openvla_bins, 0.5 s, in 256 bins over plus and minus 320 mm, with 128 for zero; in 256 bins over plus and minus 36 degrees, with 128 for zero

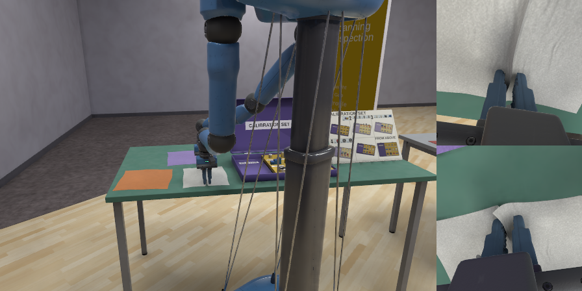R -78 115 1645, 0 96 29, 99 -4 13, 12. L -53 169 1464, 1 96 29, 99 -5 12, 13. Base. Camera 594, -1 -96 -29

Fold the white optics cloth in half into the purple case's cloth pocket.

128 128 128 128 128 127 22 128 128 128 129 128 129 23 128 128 128
